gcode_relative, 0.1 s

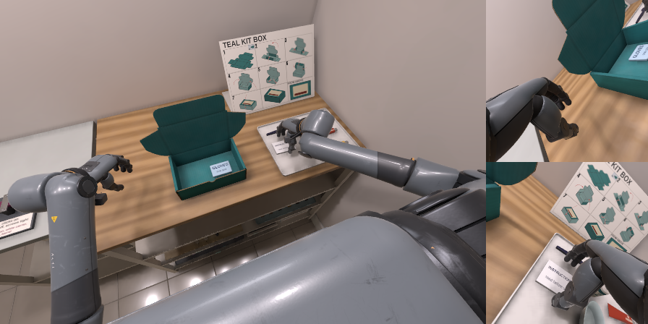R 515 -363 887, 0 1 -100, 100 -7 0, 72, tips 17 2 124, 28 91 125, 6 91 125, -13 40 66. L 522 212 962, 14 -5 -99, -89 43 -15, 40, tips 17 -19 123, 26 -75 125, 6 -75 124, -15 -75 121. Base. Camera 115 -26 1497, 51 -20 -84, -36 -93 0

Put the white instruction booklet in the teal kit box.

T1 G91 G1 X-0.8 Y1.0 Z-2.3 A0.0 B0.0 C0.0 S72.7
T2 G91 G1 X0.0 Y0.0 Z0.0 A0.0 B0.0 C0.0 S39.9
